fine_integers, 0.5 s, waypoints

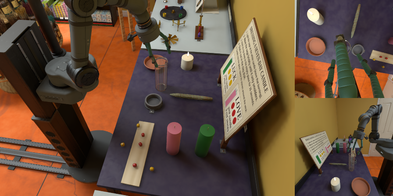R 485 191 231, 27 12 -95, 80 -57 16, 100. Base. Camera 615 -659 914, -15 64 -76, 98 18 -5
48471,19107,23105,27260,14388,4669,10023,0,0,0

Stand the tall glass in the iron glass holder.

49625,20054,18362,27517,14051,4675,10026,4,4,1
